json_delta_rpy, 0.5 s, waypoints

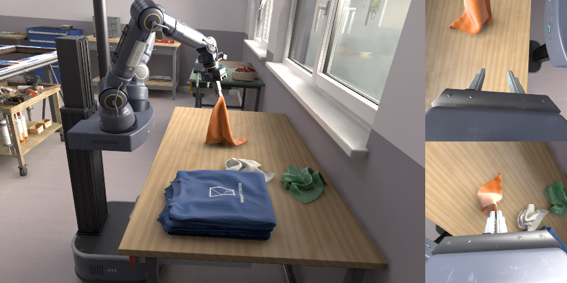R 491 -29 1068, 31 7 -95, 75 -64 19, 3. L 413 287 1029, -1 -50 -87, -100 2 0, 49. Base. Camera 425 -1348 1421, 4 91 -41, 100 -1 7

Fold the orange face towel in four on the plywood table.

{"right": {"position": {"x": 26.0, "y": 14.2, "z": 63.7}, "rotation": {"roll": 2.7, "pitch": 7.7, "yaw": -18.5}, "grip": 0.00}, "left": {"position": {"x": 5.2, "y": -9.1, "z": -6.4}, "rotation": {"roll": -4.7, "pitch": 0.1, "yaw": 0.0}}, "base": {"forward": 0.0, "left": 0.1, "turn_left": 0.0}}
